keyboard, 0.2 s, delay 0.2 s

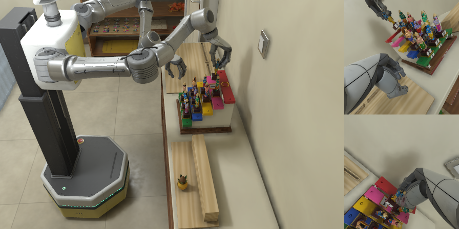R 217 756 1150, -10 98 -14, 99 12 9, 8, tips 16 38 134, 25 64 135, 6 61 136, -11 57 131. L 34 944 1313, 20 98 -7, -92 21 34, 27, tips 15 -29 134, 25 -72 135, 6 -73 135, -11 -73 131. Base. Camera 1045, 1 68 73, 100 -1 0

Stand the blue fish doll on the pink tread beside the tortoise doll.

R> f18 q1 j1 x8 thumb 0 3 -1 index -1 -2 0 middle 0 -1 0 L> x1
